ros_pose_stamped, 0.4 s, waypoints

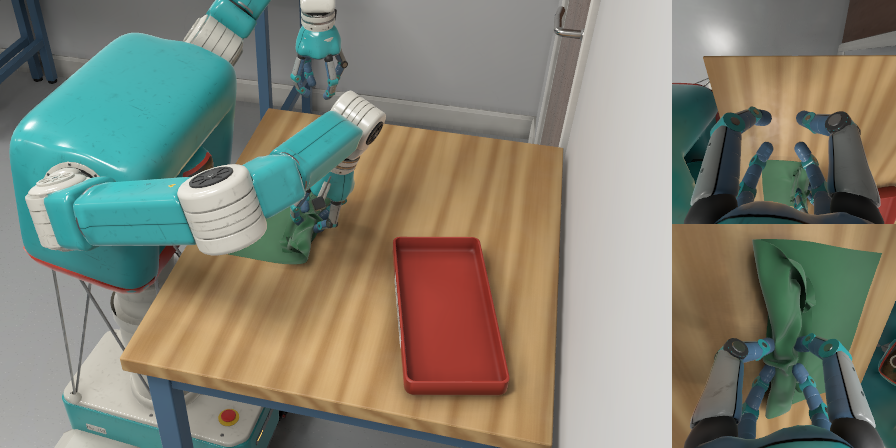R 386 -57 21, -33 -2 -94, -71 67 24, 31, tips 0 -22 123, 23 0 124, 0 22 123, -22 0 123. L 311 211 109, 1 0 -100, 66 75 1, 41, tips 0 27 123, 27 0 123, 0 -27 123, -27 0 123. Camera 730 -1033 856, -23 74 -64, 95 30 1
right_pose: {position: {x: 0.3861, y: -0.0572, z: 0.0210}, orientation: {x: 0.403, y: -0.899, z: -0.062, w: 0.157}}
right_gripper: {position: 0.0306}
right_thumb: {thumb_x: 0.0000, thumb_y: -0.0218, thumb_z: 0.1234}
right_index: {index_x: 0.0228, index_y: 0.0000, index_z: 0.1235}
right_middle: {middle_x: 0.0000, middle_y: 0.0222, middle_z: 0.1233}
right_ring: {ring_x: -0.0223, ring_y: 0.0000, ring_z: 0.1232}
left_pose: {position: {x: 0.3106, y: 0.2113, z: 0.1095}, orientation: {x: 0.354, y: 0.935, z: 0.003, w: 0.005}}
left_gripper: {position: 0.0407}
left_thumb: {thumb_x: 0.0000, thumb_y: 0.0271, thumb_z: 0.1230}
left_index: {index_x: 0.0272, index_y: 0.0000, index_z: 0.1232}
left_middle: {middle_x: 0.0000, middle_y: -0.0271, middle_z: 0.1228}
left_ring: {ring_x: -0.0267, ring_y: 0.0000, ring_z: 0.1228}

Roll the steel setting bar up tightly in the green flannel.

right_pose: {position: {x: 0.3881, y: -0.0571, z: 0.0213}, orientation: {x: 0.407, y: -0.908, z: -0.040, w: 0.096}}
right_gripper: {position: 0.0104}
right_thumb: {thumb_x: 0.0000, thumb_y: -0.0062, thumb_z: 0.1165}
right_index: {index_x: 0.0011, index_y: 0.0000, index_z: 0.1127}
right_middle: {middle_x: 0.0000, middle_y: -0.0003, middle_z: 0.1127}
right_ring: {ring_x: 0.0000, ring_y: 0.0000, ring_z: 0.1127}
left_pose: {position: {x: 0.3103, y: 0.2113, z: 0.1096}, orientation: {x: 0.354, y: 0.935, z: 0.003, w: 0.005}}
left_gripper: {position: 0.0404}
left_thumb: {thumb_x: 0.0000, thumb_y: 0.0269, thumb_z: 0.1230}
left_index: {index_x: 0.0273, index_y: 0.0000, index_z: 0.1233}
left_middle: {middle_x: 0.0000, middle_y: -0.0269, middle_z: 0.1227}
left_ring: {ring_x: -0.0276, ring_y: 0.0000, ring_z: 0.1233}
